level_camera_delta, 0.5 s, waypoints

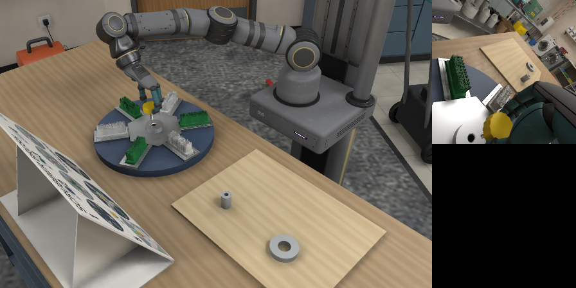R -172 621 919, 1 100 -2, 73 -3 -68, 32, tips 10 17 104, 14 61 105, 2 61 105. Base. Camera 726, 0 63 77, 100 0 0

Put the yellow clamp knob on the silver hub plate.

R499511503502496501485t504539483i502473490m503485495 B500500500
